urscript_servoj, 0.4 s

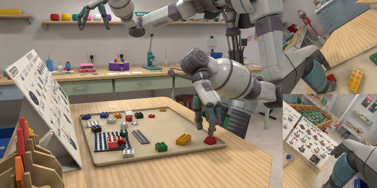R joints 66 57 -34 120 55 -94 43, 650 -301 427, 0 0 -100, 100 0 0, 119, tips 21 -14 152, 30 130 154, 6 130 155. L joints 10 20 0 120 -19 -115 81, 475 422 61, 1 0 -100, -4 -100 0, 24, tips 22 -27 153, 22 -89 155, 9 -54 93. Torso joints 543. Camera 1064 1140 390, -42 -88 -22, -90 43 -1
servoj([1.1528, 0.9917, -0.5980, 2.0870, 0.9683, -1.6421, 0.7481]) # right
rq_move(0) # right
set_thumb([0.021, -0.014, 0.152]) # right
set_index([0.030, 0.130, 0.154]) # right
set_middle([0.006, 0.130, 0.155]) # right
servoj([0.1701, 0.3428, -0.0010, 2.0958, -0.3313, -2.0020, 1.4107]) # left
rq_move(203) # left
set_thumb([0.022, -0.027, 0.153]) # left
set_index([0.022, -0.089, 0.155]) # left
set_middle([0.009, -0.054, 0.093]) # left
set_torso([0.543])

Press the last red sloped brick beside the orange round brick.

servoj([1.1515, 0.9935, -0.5967, 2.0863, 0.9697, -1.6397, 0.7469]) # right
servoj([0.1958, 0.1253, 0.1407, 2.0743, -0.5859, -2.0171, 1.3330]) # left
rq_move(204) # left
set_thumb([0.021, -0.028, 0.153]) # left
set_index([0.022, -0.088, 0.155]) # left
set_middle([0.008, -0.055, 0.092]) # left
